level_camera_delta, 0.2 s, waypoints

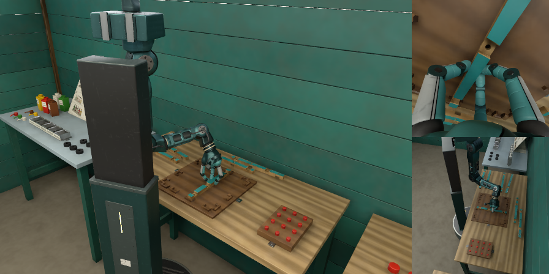R 45 807 1236, 1 100 -1, -76 1 65, 15, tips 0 -28 152, 8 5 149, -9 5 148. Base. Camera 836, 1 43 90, 100 -2 0

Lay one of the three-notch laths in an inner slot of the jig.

R503503499500500501499t500499500i501500500m499500500 B500500500
